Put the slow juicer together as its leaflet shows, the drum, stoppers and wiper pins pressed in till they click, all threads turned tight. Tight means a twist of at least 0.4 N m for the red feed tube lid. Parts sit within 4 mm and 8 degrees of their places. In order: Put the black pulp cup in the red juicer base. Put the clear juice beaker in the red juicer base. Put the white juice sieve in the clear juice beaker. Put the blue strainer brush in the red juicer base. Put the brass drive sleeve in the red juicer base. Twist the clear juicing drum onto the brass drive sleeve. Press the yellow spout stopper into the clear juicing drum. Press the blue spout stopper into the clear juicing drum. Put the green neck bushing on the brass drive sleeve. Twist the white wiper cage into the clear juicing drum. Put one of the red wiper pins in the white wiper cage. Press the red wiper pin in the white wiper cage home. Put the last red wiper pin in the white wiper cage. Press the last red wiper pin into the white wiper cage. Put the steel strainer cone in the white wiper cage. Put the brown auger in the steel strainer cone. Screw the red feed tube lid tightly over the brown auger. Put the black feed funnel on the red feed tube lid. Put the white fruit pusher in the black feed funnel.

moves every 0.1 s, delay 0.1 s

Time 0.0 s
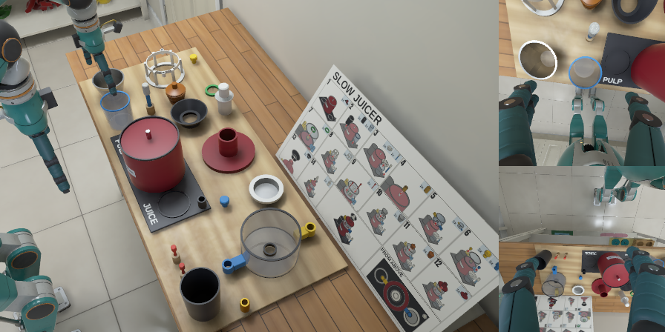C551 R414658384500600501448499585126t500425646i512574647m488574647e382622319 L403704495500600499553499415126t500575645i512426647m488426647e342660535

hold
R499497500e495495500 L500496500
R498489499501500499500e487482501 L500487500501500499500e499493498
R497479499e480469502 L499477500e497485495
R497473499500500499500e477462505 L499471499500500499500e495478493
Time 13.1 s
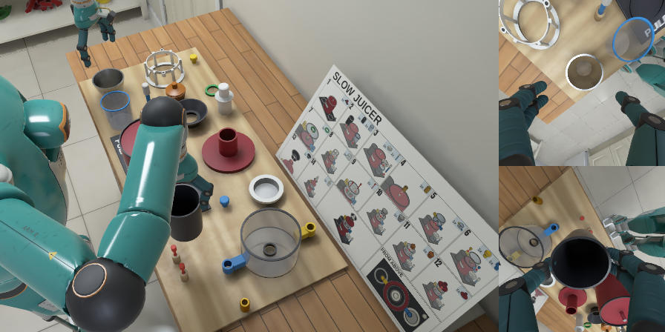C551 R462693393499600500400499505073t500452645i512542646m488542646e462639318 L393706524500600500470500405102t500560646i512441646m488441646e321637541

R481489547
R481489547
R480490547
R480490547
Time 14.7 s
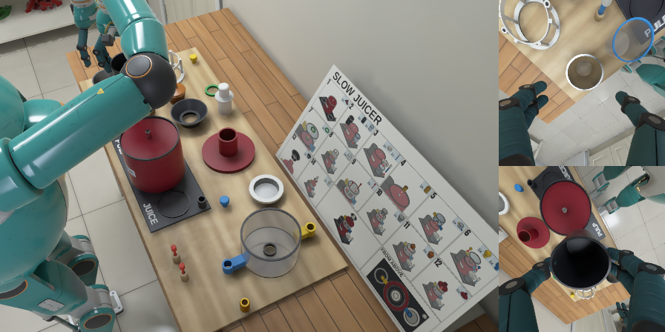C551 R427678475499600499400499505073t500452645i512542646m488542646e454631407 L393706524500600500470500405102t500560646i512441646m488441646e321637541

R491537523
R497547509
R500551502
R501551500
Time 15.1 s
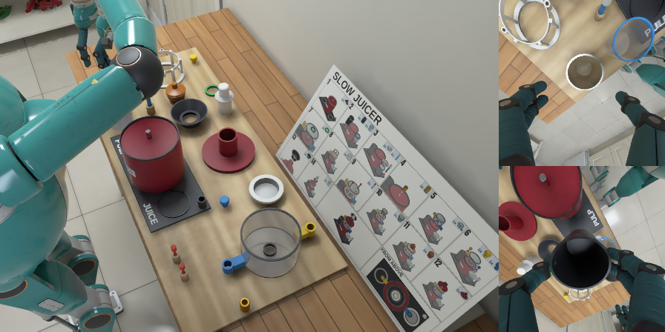C551 R424694482499600499400499505073t500452645i512542646m488542646e452641412 L393706524500600500470500405102t500560646i512441646m488441646e321637541

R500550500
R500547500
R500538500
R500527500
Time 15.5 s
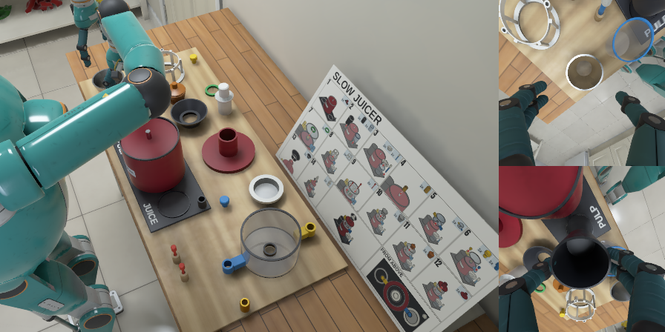C551 R424717482499600500400499505073t500452645i512542646m488542646e453652413 L393706524500600500470500405102t500560646i512441646m488441646e321637541

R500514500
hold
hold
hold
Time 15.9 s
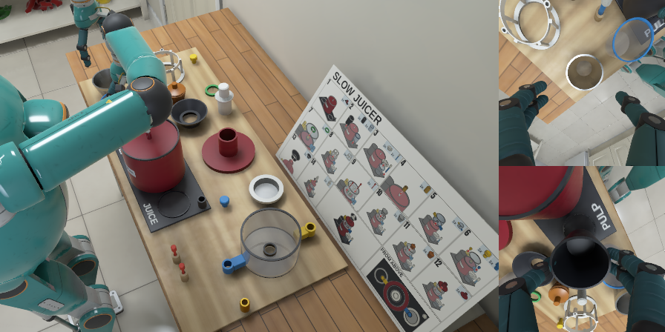C551 R424721482499600500400499505073t500452645i512542646m488542646e453654413 L393706524500600500470500405102t500560646i512441646m488441646e321637541

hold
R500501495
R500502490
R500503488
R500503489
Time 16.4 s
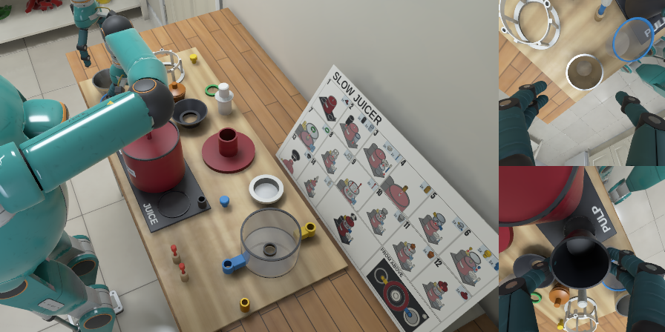C551 R424721478499600500400499505073t500452645i512542646m488542646e455654410 L393706524500600500470500405102t500560646i512441646m488441646e321637541

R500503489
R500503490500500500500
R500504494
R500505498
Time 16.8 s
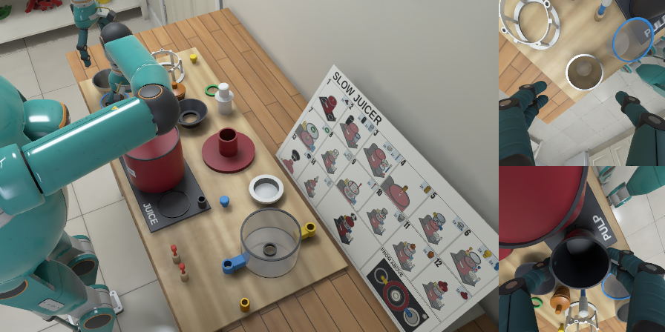C551 R424723474499600500400499505073t500452645i512542646m488542646e457654407 L393706524500600500470500405102t500560646i512441646m488441646e321637541

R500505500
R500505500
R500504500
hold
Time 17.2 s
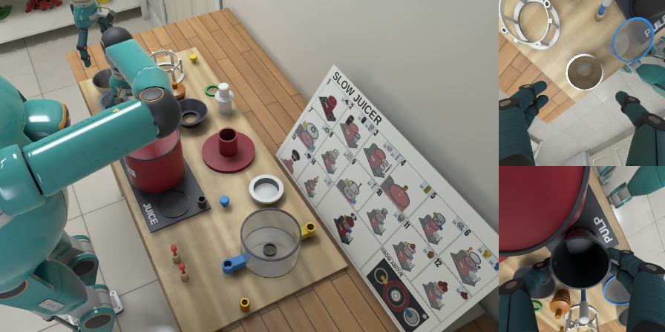C551 R424725474499600500400499505073t500452645i512542646m488542646e457656407 L393706524500600500470500405102t500560646i512441646m488441646e321637541

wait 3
Rt500510500i500493500m500493500
Rt500501500i500500501m500500501
R500500500t500499500i500502500m500502500
Rt500497500i500502500m500503500
Rt500496500i500503500m500503500
Rt500492500i500509500m500510500
Rt500486500i500517500m500517500
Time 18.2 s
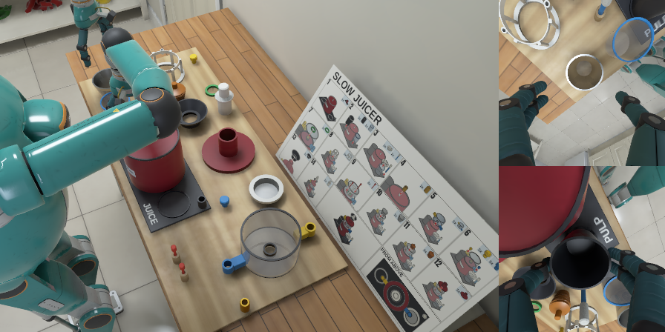C551 R424725474499600500400499505080t500448645i512546647m488545647e457656407 L393706524500600500470500405102t500560646i512441646m488441646e321637541

Ri500517500m500517500
hold
hold
hold
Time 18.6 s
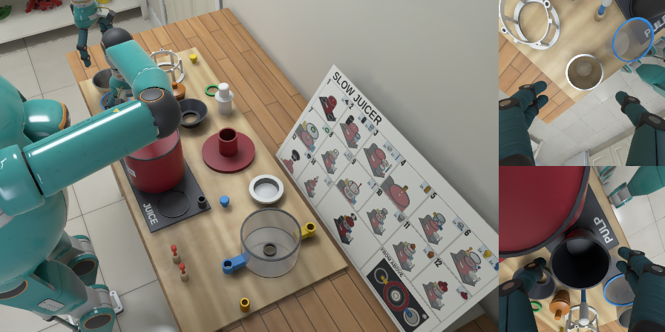C551 R424725474499600500400499505111t500436646i512563647m488563647e457656407 L393706524500600500470500405102t500560646i512441646m488441646e321637541

hold
hold
hold
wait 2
L502497496
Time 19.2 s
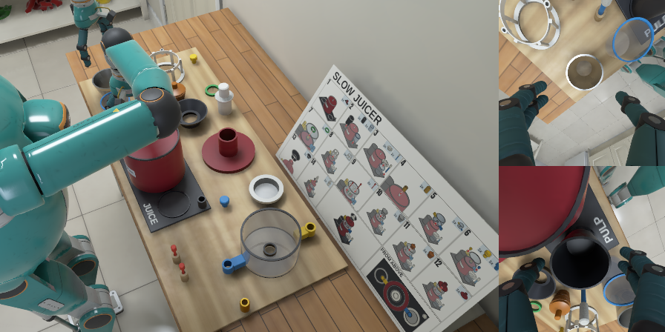C551 R424725474499600500400499505111t500435645i512564647m488563647e457656407 L393706524500600500470500405102t500560646i512441646m488441646e321637541

L504492490
R500494500 L508494480
R500483500 L513504468
R501469499 L516513461
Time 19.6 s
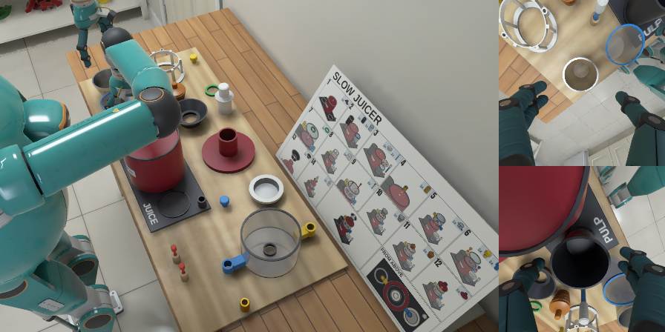C551 R424723474499600500400499505111t500435645i512564647m488563647e457654407 L396704518500600500470500405102t500560646i512441646m488441646e328640542

R502458498 L517518460
R508456491 L516520462e541520502
R517463481 L514522465
R526474472 L511522472
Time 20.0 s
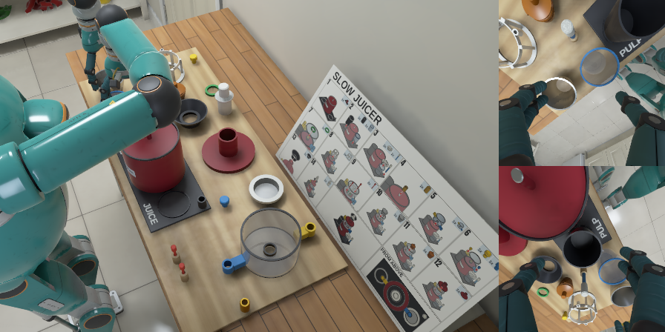C551 R427705472499600501400499505112t500435645i512564647m488563647e461643402 L403712501500600500470500405102t500560646i512441646m488441646e345649544

R532487465500500500500 L507521482
R534495463 L503514491
R534500463 L501506497
R535501463
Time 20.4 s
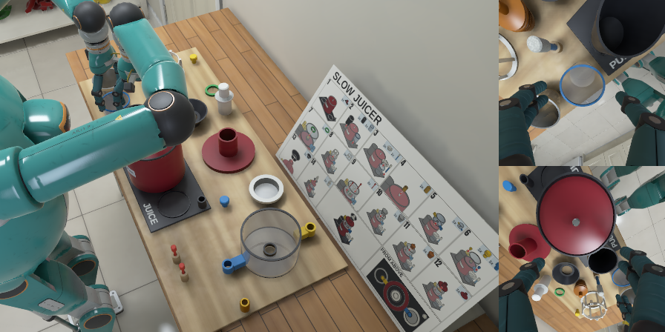C551 R441700457499600501400499505112t500435645i512564647m488563647e469642383 L406720494500600500470500405102t500560646i512441646m488441646e351654543

R535501463
R535501463
R535501462
R535501462
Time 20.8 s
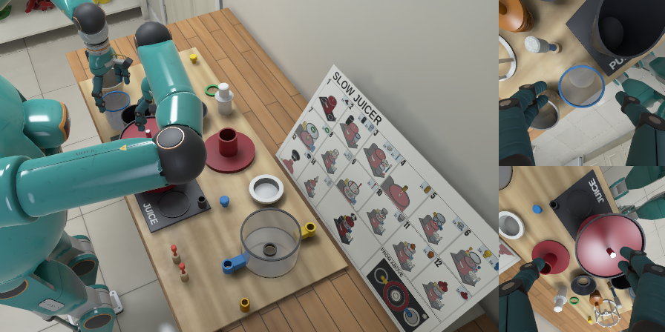C551 R457701440499600501400499505112t500435645i512564647m488563647e473643364 L406720494500600500470500405102t500560646i512441646m488441646e351654543

R534501463
R534501463
R535501463
R535501463
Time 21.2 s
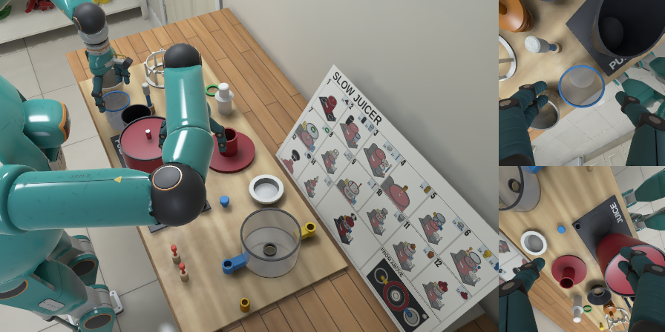C551 R472701424499600501400499505112t500435645i512564647m488563647e473643346 L406720494500600500470500405102t500560646i512441646m488441646e351654543

R535501463
R535501462
R534500463
R534501463
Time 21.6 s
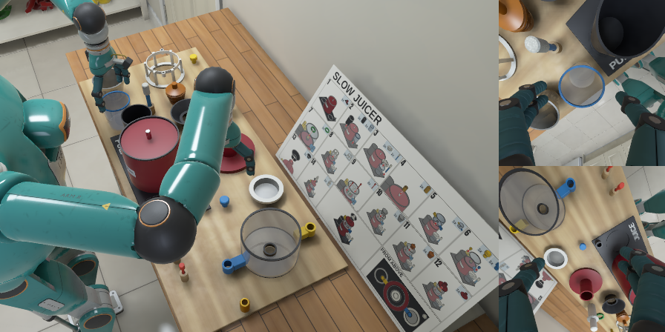C551 R488701407499600501400499505112t500435645i512564647m488563647e469643333 L406720494500600500470500405102t500560646i512441646m488441646e351654543

R535501463
R534503464
R533505465
R527509471e496500491
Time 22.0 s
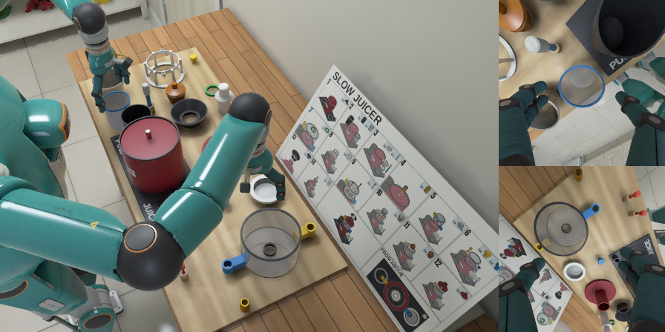C551 R504702391499600501400499505112t500435645i512564647m488563647e467644325 L406720494500600500470500405102t500560646i512441646m488441646e351654543

R518512481
R509511490500500500500
R503506496
hold
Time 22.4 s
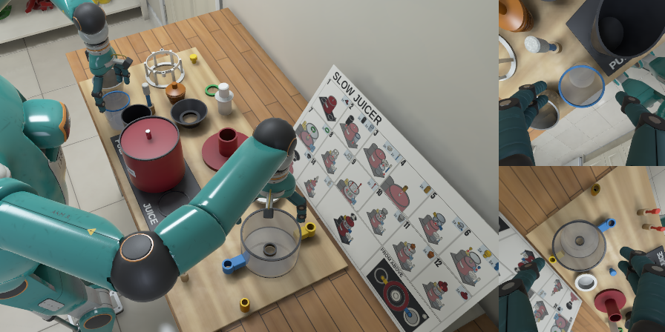C551 R511707383499600501400499505112t500435645i512564647m488563647e466645324 L406720494500600500470500405102t500560646i512441646m488441646e351654543

hold
hold
hold
L500507500t500494500i500506500m500506500
L500515500501500500500
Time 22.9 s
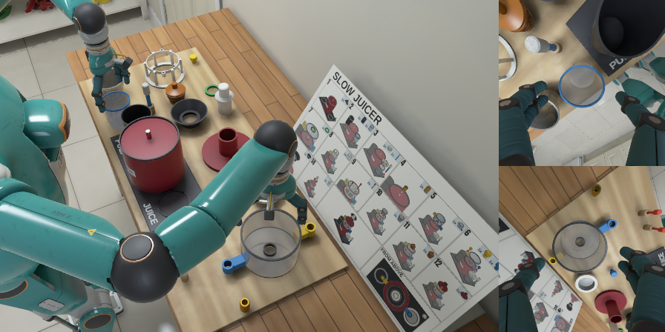C551 R511707384499600501400499505112t500435645i512564647m488563647e466645324 L406722494500600500470500405097t500558646i512443646m488443646e351655543

L499519499i500506500m500506500
L500519499i500506500m500506500
L500515500i500506500m500506500
L500509500i500506500m500506500
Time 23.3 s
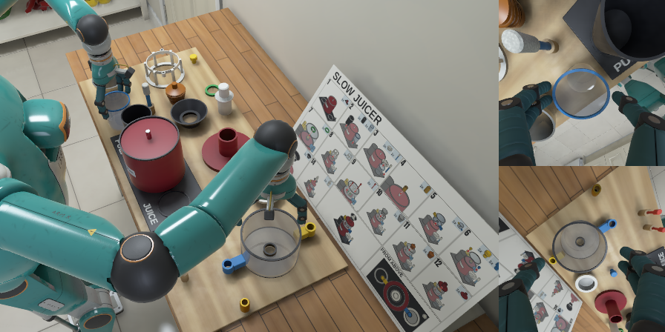C551 R511707384499600501400499505112t500435645i512564647m488563647e466645324 L406729494500600501470501405088t500554646i512449646m488449646e352660543

L500504500t500497499i500506500m500506500
Lt500496499i500506500m500506500
Lt500496500i500506500m500506500
Lt500496500i500505500m500505500
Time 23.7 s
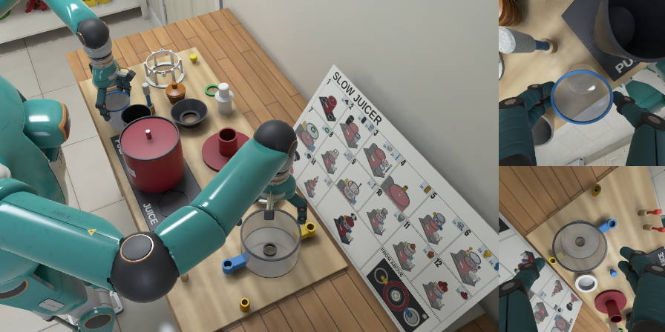C551 R511707384499600501400499505112t500435645i512564647m488563647e466645324 L406730494500600501470501405078t500551645i512456646m488456646e352660543

Lt500496500i500505500m500505500
Lt500499500i500501500m500501500
Lt500493500i500505500m500505500
Lt500486500i500510500m500510500
Lt500481499i500514499m500514499
hold
Lt500481498i500515498m500516498
L500498500
L500488500
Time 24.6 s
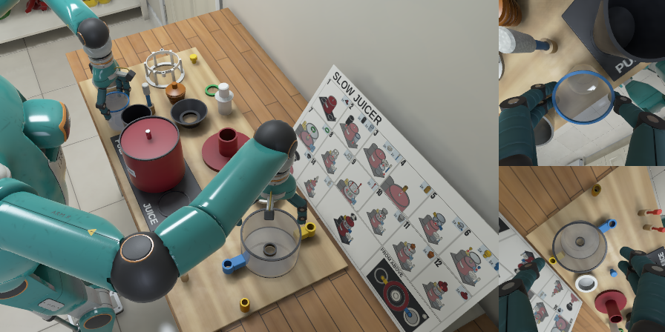C551 R511707384499600501400499505112t500435645i512564647m488563647e466645324 L406730494500600501470501405072t500548645i512459647m488458647e352660543

L500475500
L500461500
L500452500
L500449500e499470499
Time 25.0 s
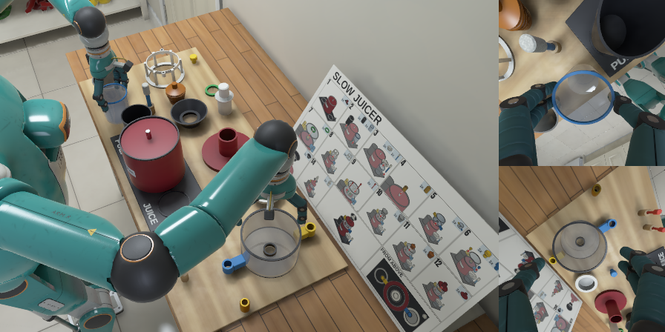C551 R511707384499600501400499505112t500435645i512564647m488563647e466645324 L406717494500600501470501405072t500548645i512459647m488458647e351652543

L501448500
L503448497500501501500
L506451491500502501500
L513462478500504501500
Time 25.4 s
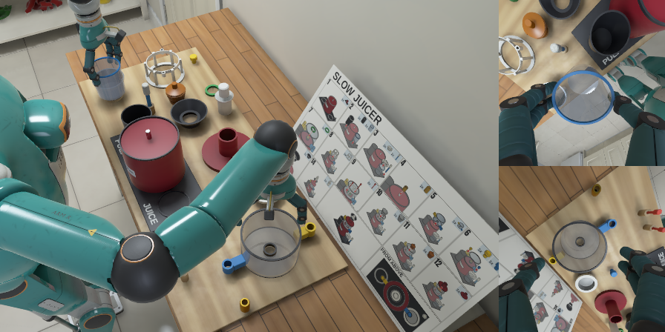C551 R511707384499600501400499505112t500435645i512564647m488563647e466645324 L406694493500600501469501405072t500548645i512459647m488458647e353641542

L521473466500507500500
L526486459500508500500e553494480
L527495456500508500500
L527499456500509500500
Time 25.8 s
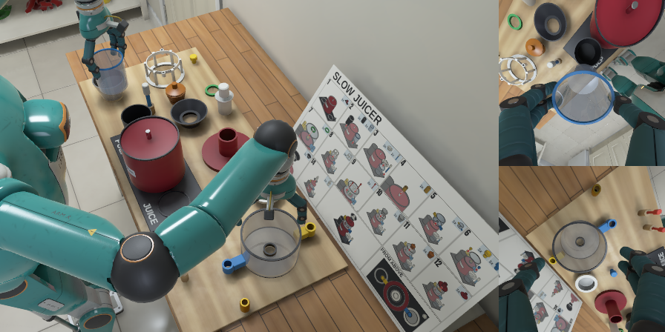C551 R511707384499600501400499505112t500435645i512564647m488563647e466645324 L416684478500600501460501409072t500548645i512459647m488458647e375638534

L526500456500509500500
L527500455500509499500
L527501455500509499500
L527501455500509500500
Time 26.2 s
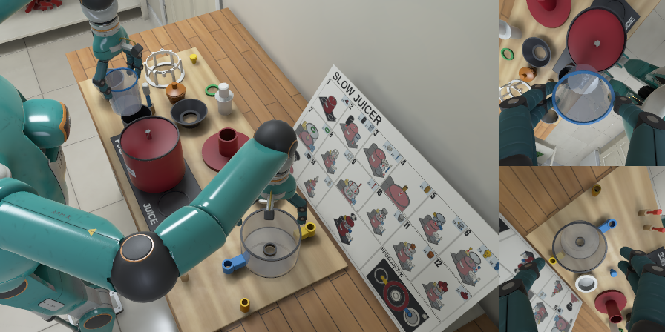C551 R511707384499600500400499505112t500435645i512564647m488563647e466645324 L428684458500600501447501415072t500548645i512459647m488458647e396638519

L527500455500509500500
L527500456499509499500
L527501456499509499500
L527505456500509499500
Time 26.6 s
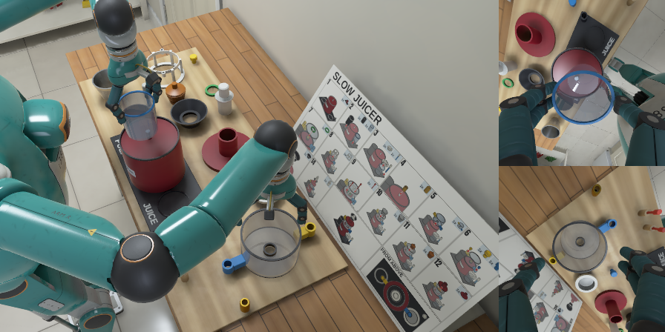C551 R511707384499600500400499505112t500435645i512564647m488563647e466645324 L442684436499600501435500424072t500548645i512459647m488458647e410638501

L525511458500509499500
L520524466499507500500
L515537476499505499500
L508546488
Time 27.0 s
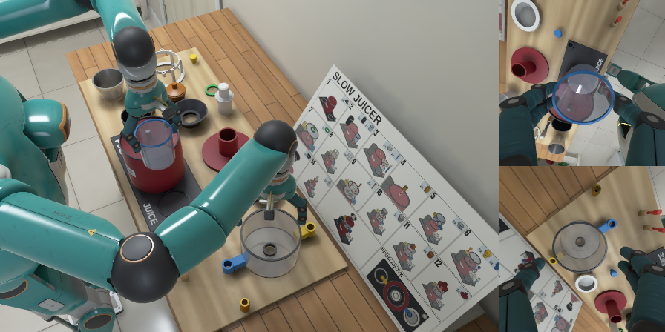C551 R511707383499600501400499505112t500435645i512564647m488563647e466645324 L451692422499600501427500431072t500548645i512459647m488458647e417643485

L503550496500501499500
L500551500
L500548501
L500537500
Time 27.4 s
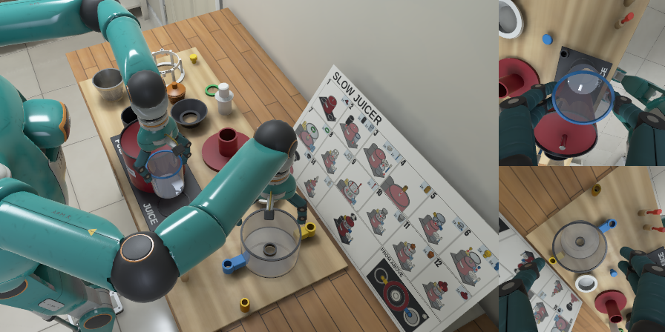C551 R511707384499600501400499505112t500435645i512564647m488563647e466645324 L453714420500600501426501432072t500548645i512459647m488458647e417655484

L500526500
L500514500
hold
hold
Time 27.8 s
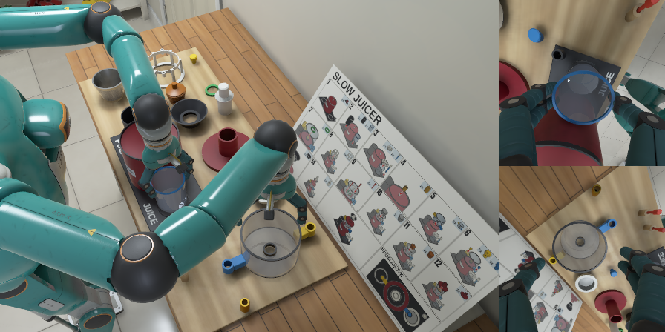C551 R511707384499600501400499505112t500435645i512564647m488563647e466645324 L453724420500600501426501432072t500548645i512459647m488458647e417659484

L499500501
hold
L500500500
hold
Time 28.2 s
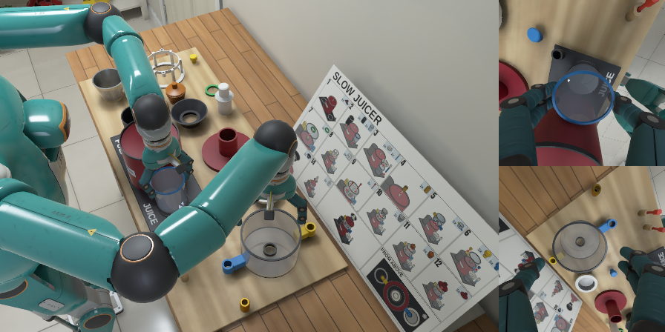C551 R511707384499600501400499505112t500435645i512564647m488563647e466645324 L453724420500600501426501432072t500548645i512459647m488458647e417659484

hold
L501503501499500500500
L502507502
L501507501
L500506500
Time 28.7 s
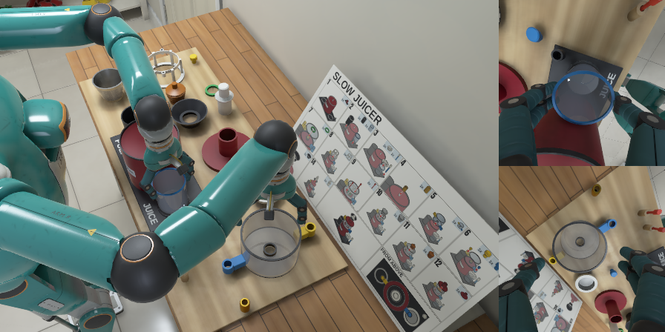C551 R511707384499600501400499505112t500435645i512564647m488563647e466645324 L453726421500600500426500432072t500548645i512459647m488458647e417661485

L500506500
L500505500
L500503500
hold
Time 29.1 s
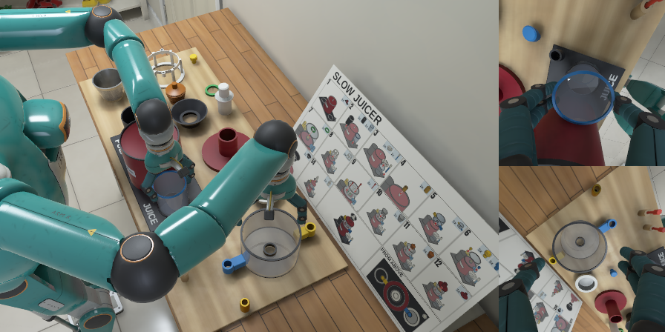C551 R511707384499600501400499505112t500435645i512564647m488563647e466645324 L453728421500600500426500432072t500548645i512459646m488458646e417662485

L500501500
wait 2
R500496507 Lt500491500i500508500m500508500
R500493516 Lt500499500i500500501m500500501
R501502528 Lt500501500i500498500m500498500
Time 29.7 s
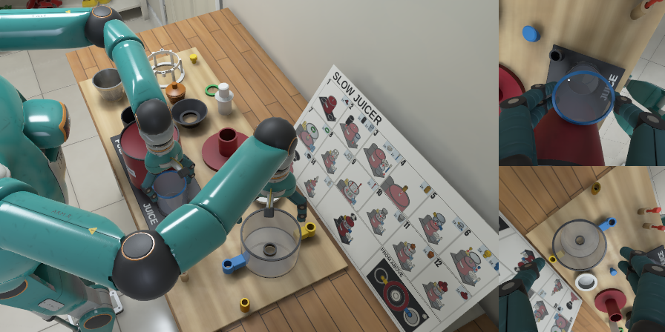C551 R511705387499600501400499505112t500435645i512564647m488563647e467644326 L453728421500600500426501432074t500549645i512458647m488458647e417662485

R501515535 Lt500502500i500497500m500497500
R501522539 Lt500504500i500497499m500497499
R501524539 L500498500t500506500i500492500m500492500
R500525539 L500488500
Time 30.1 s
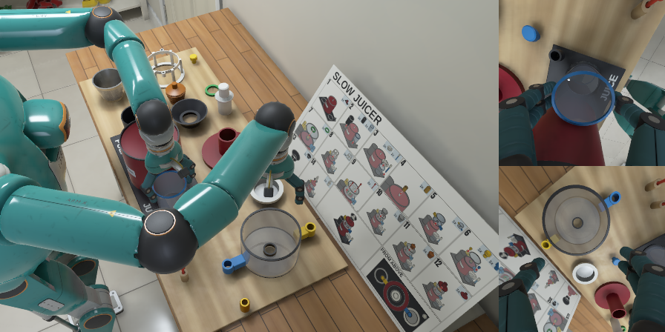C551 R511714403499600500400499505112t500435645i512564647m488564647e472650340 L453728421500600500426500432081t500553645i512454647m488454647e417662484

R500526539 L500477500t500501500
R500526538500500500500 L500465500t500498500
R500527537 L500456502
R500527535 L498454508500499500500
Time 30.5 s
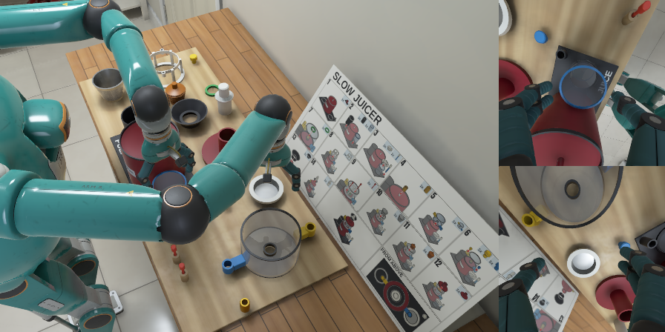C551 R511725420498600500400498505112t500435645i512564647m488564647e474657356 L453713421501600500426501432087t500553645i512449647m488448647e417653486

R500527530 L494458518500497500500
R500524520 L491470531500494500500
R500519511 L488482541500492500500
R500511505 L486492545500492501500
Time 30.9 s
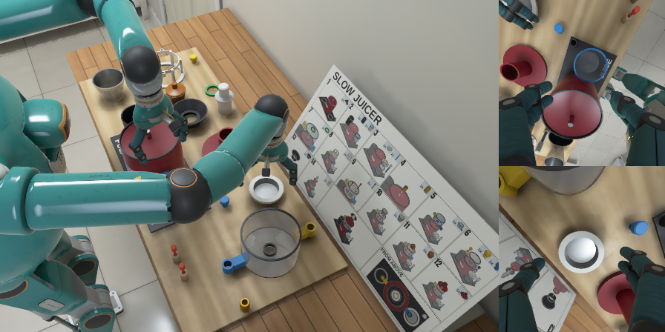C551 R511736430499600500400499505112t500435645i512564647m488564647e473664367 L449700433501600500432501427087t500553645i512449647m488448647e412646498

L486497547500492500500
R500500500 L485500547501491500500
L485500547501491501500
L485500548500492501500
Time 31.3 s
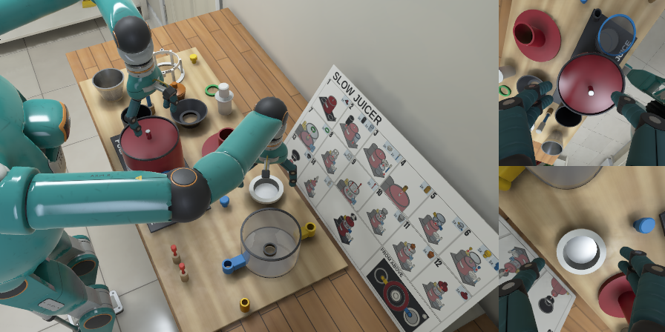C551 R511737430499600500400499505112t500435645i512564647m488564647e473664367 L442699454501600501442502418087t500553645i512449647m488448647e401646515

L486500548500492500500
L486501547501491500500
L486501547501491501500
L486500548501491501500
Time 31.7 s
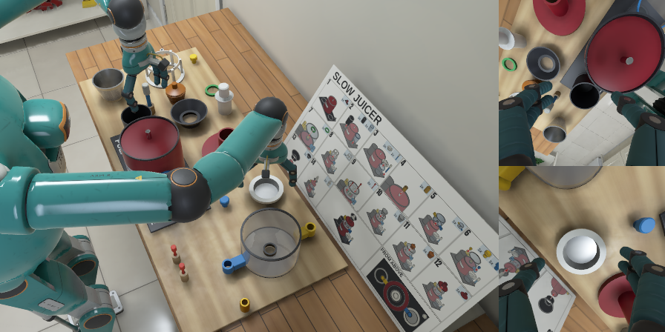C551 R511737430499600501400499505112t500435645i512564647m488564647e473664367 L435699475501600501454502411087t500553645i512449647m488448647e385646529

L486501547501492500500
L485504547500492500500
L486510545500492500500e463498517
L489521537501493500500
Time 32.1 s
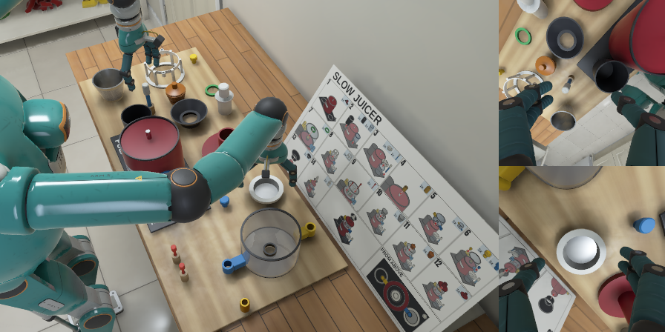C551 R511737430499600501400499505112t500435645i512564647m488564647e473664367 L428702498501600502467502406087t500553645i512449647m488448647e368646539

L492530527501495500500
L495529515
L498523506500499500500
L500513501
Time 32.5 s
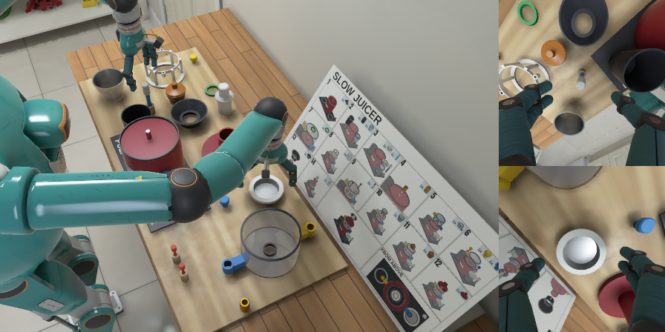C551 R511737430499600500400499505112t500435645i512564647m488564647e473664367 L426713504501600502470502405087t500553645i512449647m488448647e362650541

hold
L500500499
hold
R500501500t500505500i500497500m500497500 Lt500495501i500504500m500503500
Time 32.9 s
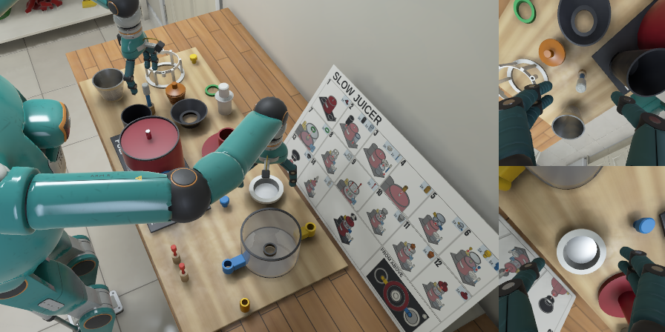C551 R511737430499600500400499505112t500435645i512564647m488564647e473664367 L426714504501600502470502405087t500553645i512449647m488448647e362651541

R500505500t500506500i500496500m500496500 Lt500487501i500511500m500511500
R500510500499501500500 Lt500488500i500511500m500511500
R500514500t500503500i500496500m500496500 Li500511500m500511500
R501515500i500496500m500496500 Lt500496500i500512500m500512500
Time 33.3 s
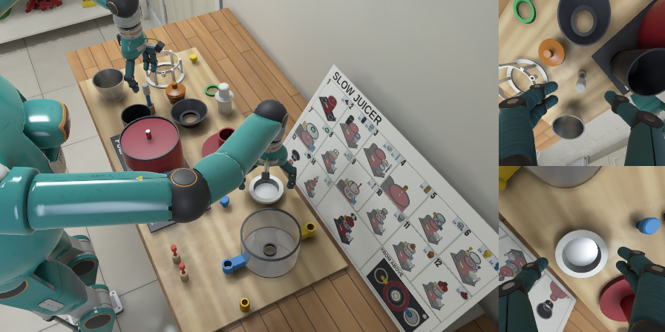C551 R511740430499600500400499505102t500441645i512560647m488560647e472666368 L426714504501600502470502405065t500541646i512459647m488458647e362651541

R501511499t500501500i500496500m500496500 Lt500497500i500510500m500511500
R500506500t500502500i500496500m500496500 Lt500496500i500505500m500505500
R500503500t500503500i500496500m500496500 Lt500495500i500504500m500504500
Rt500503500i500496500m500496500 Lt500495500
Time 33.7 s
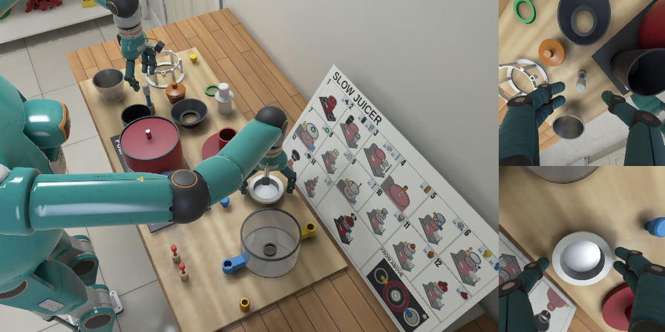C551 R511744430499600500400499505095t500443645i512555647m488555647e472668369 L426714504501600502470503405052t500537646i512468647m488467647e362651541

Rt500503500i500496500m500496500 Lt500495500
Rt500503500i500496500m500496500 Li500503499m500503499
Rt500503500i500495500m500496500 Lt500493499i500506499m500506499
Rt500503500i500495500m500495500 Lt500499500i500499500m500501500
Rt500504500i500495500m500495500 Li500498500m500499500
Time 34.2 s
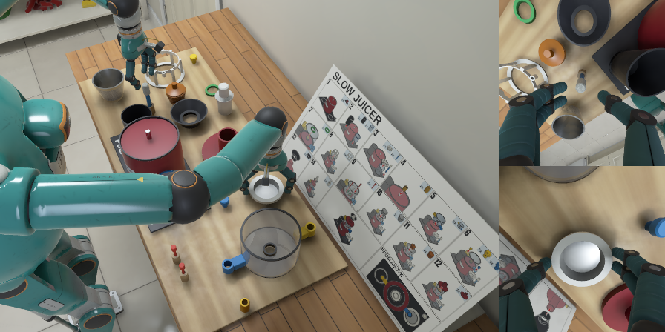C551 R511744430499600500400499505086t500447645i512550647m488550647e472668369 L426714504501600502470503405041t500530645i512472646m488472646e362651541

Ri500495500m500495500
Rt500499500i500500499m500501500 Lt500501500m500498500
Rt500506501i500496500m500496500
Rt500513500i500491500m500491500
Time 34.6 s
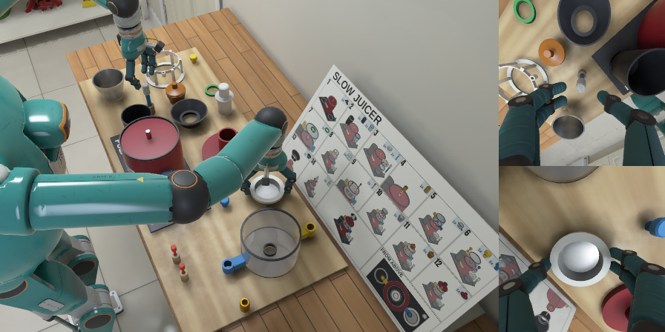C551 R511744430499600500400499505084t500447645i512547646m488548647e472668369 L426714504501600502470503405045t500532646i512469646m488470646e362651541

R500498500t500519500i500487500m500486500
R498489500t500518499
R494479500t500519499i500485499m500485499
R484472497m500485499
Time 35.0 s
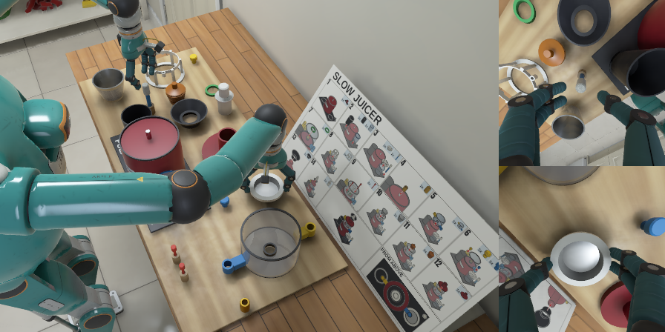C551 R510739430499600500400499505080t500449646i512546647m488547647e473665367 L426714504501600502470502405045t500532645i512469646m488470646e362651541

R473469495500500500500
R466469494
R461472494500500500500
R460475493
